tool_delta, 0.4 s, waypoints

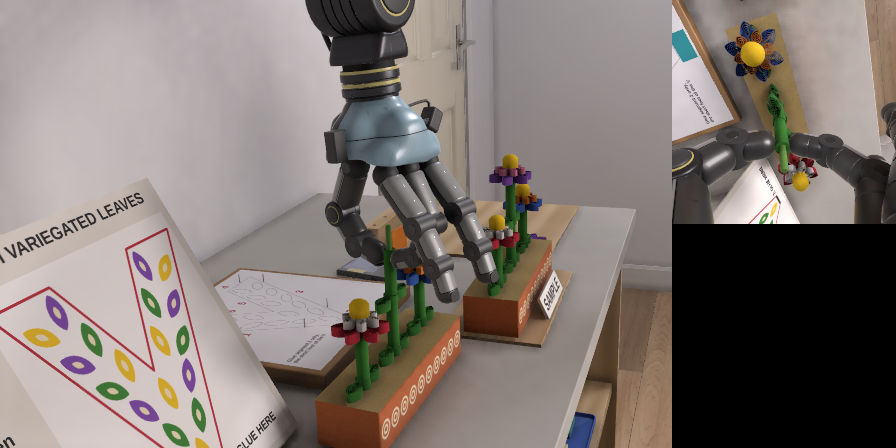R 38 286 788, 6 100 -5, 68 -7 -73, 11, tips 0 -20 158, 30 100 173, 0 14 161, -30 100 174. Camera 442, -2 29 96, 100 7 0

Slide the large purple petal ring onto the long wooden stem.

R501502473500500500522t500489501i500515491m500513499r500515491
